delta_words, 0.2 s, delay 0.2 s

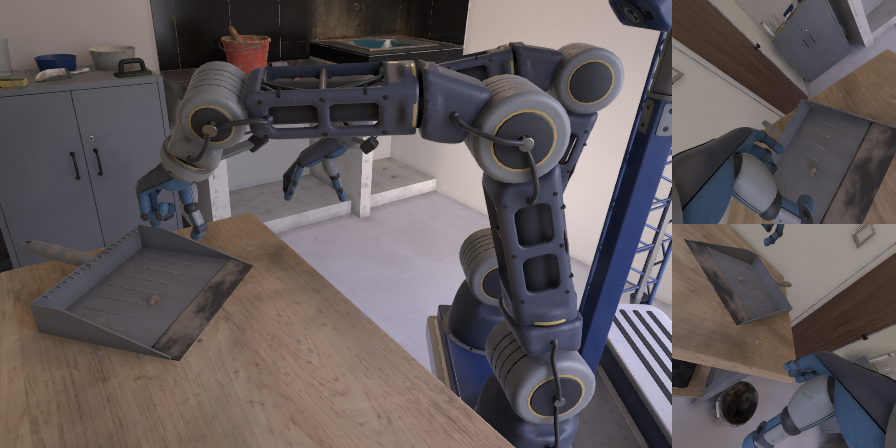R -31 370 840, 0 100 0, -100 0 6, 81, tips 13 -10 103, 18 89 104, 3 90 105, -11 90 102. L -215 321 604, -1 100 0, 88 1 -47, 41, tips 13 -3 98, 13 -76 98, 5 -37 62, -8 -34 55. Camera 451, 1 45 89, 100 -2 0

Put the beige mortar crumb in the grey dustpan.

R right 0 tipaway 0 L right 20 up 13 near 3 tipaway 0 open 1t500500500i500500500m500499499r500500500
